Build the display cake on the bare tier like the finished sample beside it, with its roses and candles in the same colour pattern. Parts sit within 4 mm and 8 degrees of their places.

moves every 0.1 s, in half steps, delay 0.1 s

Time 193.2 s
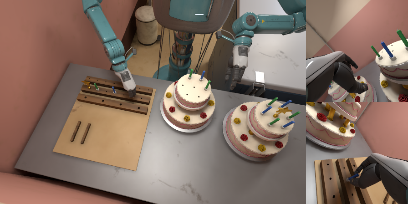C563 R471691361500600500540500408003t515535625i515561626m507544574e430620444 L573652350487588455506546589038t515489624i515417626m506456574e652628410

Rt500505500
Rt500505500i500495500
R500498500t500503498i500496498m500500499
R500488500t501505497i501493497m500500497
R500472500t501506497
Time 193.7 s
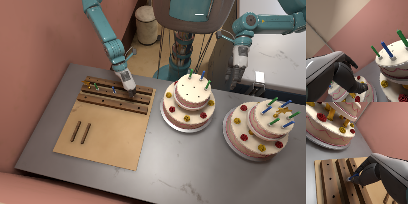C563 R471690361500600500540500408000t515538625i516557626m507544574e430619444 L573653350487588455506546589038t515489624i515417626m506456574e652628410

R500446500t501509498i501492498m500500497
R500424500m500500497
R500406500m500500497
R502396500502500500500e486450499
R506392498m500500497
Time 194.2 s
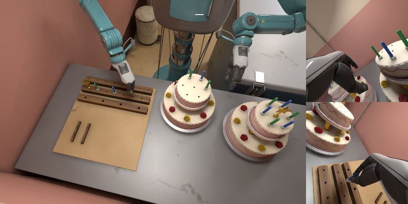C563 R471672361500600499540500408000t515538625i516557626m507544569e426610445 L573652350487588455506546588038t515489624i515417626m506456574e652627410

R516392497500498500500
R534398494500494500500
R553406490500488500500m500500498
R571416485500484498500
R581428484500482498500e535468452
